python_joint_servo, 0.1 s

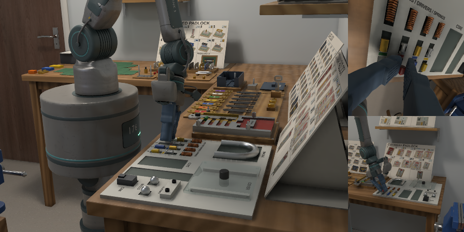R joints 16 28 140 -79 25 -119, 362 -201 31, -1 -43 -90, 1 -90 43, 10. Torso joints 210. Base. Camera 748 -1232 423, -32 90 -29, 95 32 -3
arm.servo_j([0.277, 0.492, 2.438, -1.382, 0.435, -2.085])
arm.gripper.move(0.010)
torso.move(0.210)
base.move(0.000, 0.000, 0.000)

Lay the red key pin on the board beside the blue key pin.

arm.servo_j([0.278, 0.501, 2.446, -1.432, 0.428, -2.030])
arm.gripper.move(0.008)
